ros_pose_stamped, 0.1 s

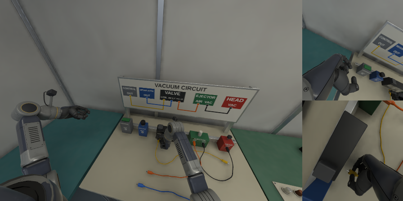R 541 64 49, 17 80 -58, 0 -59 -81, 1, tips 18 35 106, 19 57 107, 7 45 63, -10 42 56, -22 41 51. L 472 464 274, 25 -78 -57, -83 -48 28, 15, tips 17 -26 106, 17 -68 108, 6 -43 74, -10 -40 66, -21 -39 60. Base. Camera 121 21 682, 80 17 -57, 21 -98 0
right_pose: {position: {x: 0.5414, y: 0.0639, z: 0.0490}, orientation: {x: -0.888, y: 0.040, z: -0.074, w: 0.452}}
right_gripper: {position: 0.0014}
right_thumb: {thumb_x: 0.0176, thumb_y: 0.0346, thumb_z: 0.1058}
right_index: {index_x: 0.0187, index_y: 0.0574, index_z: 0.1074}
right_middle: {middle_x: 0.0066, middle_y: 0.0448, middle_z: 0.0626}
right_ring: {ring_x: -0.0096, ring_y: 0.0423, ring_z: 0.0564}
right_little: {little_x: -0.0218, little_y: 0.0414, little_z: 0.0510}
left_pose: {position: {x: 0.4719, y: 0.4637, z: 0.2735}, orientation: {x: 0.798, y: -0.389, z: 0.320, w: 0.332}}
left_gripper: {position: 0.0147}
left_thumb: {thumb_x: 0.0167, thumb_y: -0.0259, thumb_z: 0.1061}
left_index: {index_x: 0.0171, index_y: -0.0680, index_z: 0.1077}
left_middle: {middle_x: 0.0065, middle_y: -0.0432, middle_z: 0.0741}
left_ring: {ring_x: -0.0098, ring_y: -0.0399, ring_z: 0.0660}
left_little: {little_x: -0.0215, little_y: -0.0387, little_z: 0.0600}
base: {forward: 0.0000, left: 0.0000, turn_left: 0.000}

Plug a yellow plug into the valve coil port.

right_pose: {position: {x: 0.5476, y: 0.0635, z: 0.0421}, orientation: {x: -0.888, y: 0.040, z: -0.077, w: 0.452}}
right_gripper: {position: 0.0000}
right_thumb: {thumb_x: 0.0199, thumb_y: 0.0540, thumb_z: 0.0941}
right_index: {index_x: 0.0226, index_y: 0.0382, index_z: 0.0953}
right_middle: {middle_x: 0.0066, middle_y: 0.0448, middle_z: 0.0625}
right_ring: {ring_x: -0.0098, ring_y: 0.0416, ring_z: 0.0569}
right_little: {little_x: -0.0211, little_y: 0.0405, little_z: 0.0516}
left_pose: {position: {x: 0.4711, y: 0.4637, z: 0.2739}, orientation: {x: 0.798, y: -0.389, z: 0.320, w: 0.332}}
left_thumb: {thumb_x: 0.0159, thumb_y: -0.0256, thumb_z: 0.1063}
left_index: {index_x: 0.0170, index_y: -0.0680, index_z: 0.1078}
left_middle: {middle_x: 0.0065, middle_y: -0.0436, middle_z: 0.0737}
left_ring: {ring_x: -0.0099, ring_y: -0.0399, ring_z: 0.0657}
left_little: {little_x: -0.0213, little_y: -0.0386, little_z: 0.0601}
